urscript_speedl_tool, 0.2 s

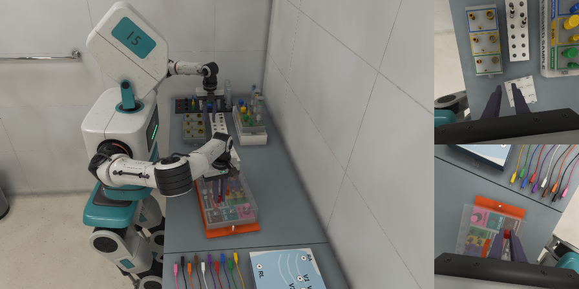R 25 865 872, -1 100 1, -94 0 -34, 16. L -20 827 1391, 0 100 0, 99 0 15, 28. Base. Camera 994, 1 58 82, 100 -2 0

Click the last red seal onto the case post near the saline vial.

speedl(in_tool([0.186, -0.102, 0.005, 0.01, 0.01, 0.43]), a=5) # right
rq_move(255) # right
speedl(in_tool([0.000, 0.000, 0.000, 0.00, 0.00, 0.00]), a=5) # left
rq_move(199) # left
set_base([0.000, 0.000, 0.00])
